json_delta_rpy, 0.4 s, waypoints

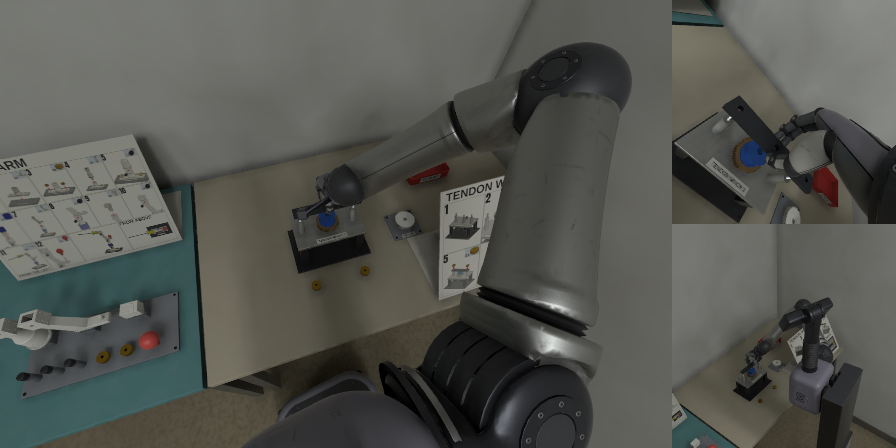R 496 -176 190, 0 0 -100, 99 -11 0, 20, tips 13 24 104, 19 56 105, 5 56 105, -8 35 48. Base. Head -24 57. Camera 115 -30 743, 49 -22 -84, -41 -91 0

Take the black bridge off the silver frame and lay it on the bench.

{"arm": {"position": {"x": -76.3, "y": 9.1, "z": -32.0}, "rotation": {"roll": 0.1, "pitch": 0.0, "yaw": 0.0}, "grip": 0.06, "thumb": {"thumb_x": 0.9, "thumb_y": 11.4, "thumb_z": -2.9}, "index": {"index_x": -0.3, "index_y": -4.9, "index_z": -0.9}, "middle": {"middle_x": -0.3, "middle_y": -4.7, "middle_z": -1.6}, "ring": {"ring_x": 0.0, "ring_y": 0.9, "ring_z": -1.0}}, "base": {"forward": -0.1, "left": -0.1, "turn_left": 0.0}, "head": {"pan": 0.0, "tilt": -0.1}}
